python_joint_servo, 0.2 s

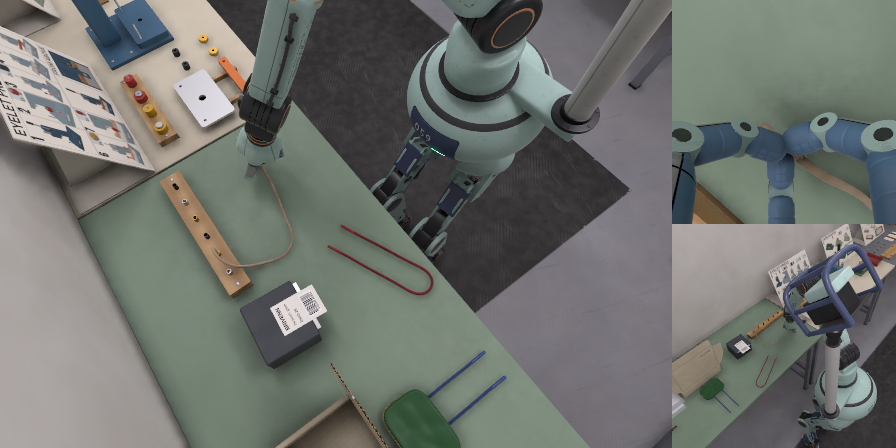R joints 18 34 116 -49 15 -65, 424 -211 30, 12 -29 -95, -6 95 -30, 1, tips 0 -7 128, 8 3 132, -9 3 132. Torso joints 276. Base. Camera 602 326 856, -24 -33 -91, -76 65 -4
arm.servo_j([0.314, 0.600, 2.029, -0.863, 0.267, -1.137])
arm.gripper.move(0.001)
arm.move_thumb(0.000, -0.007, 0.128)
arm.move_index(0.008, 0.003, 0.132)
arm.move_middle(-0.009, 0.003, 0.132)
torso.move(0.276)
base.move(0.000, 0.000, 0.000)

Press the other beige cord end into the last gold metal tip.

arm.servo_j([0.343, 0.549, 2.056, -0.776, 0.162, -1.043])
arm.gripper.move(0.000)
arm.move_thumb(0.000, 0.000, 0.124)
arm.move_index(-0.009, -0.005, 0.116)
arm.move_middle(0.009, -0.005, 0.116)
